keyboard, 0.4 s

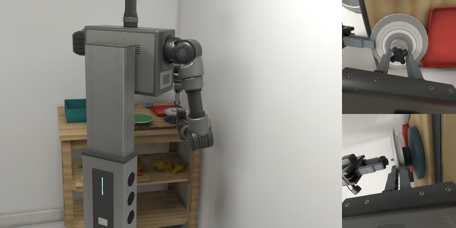R 67 585 2074, -11 0 99, 0 100 0, 6. L 56 527 2150, 0 100 0, -4 0 100, 34. Base. Camera 651, 1 27 96, 100 -4 0

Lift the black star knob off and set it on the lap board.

R> x6 L> a31 s32 e34 x11
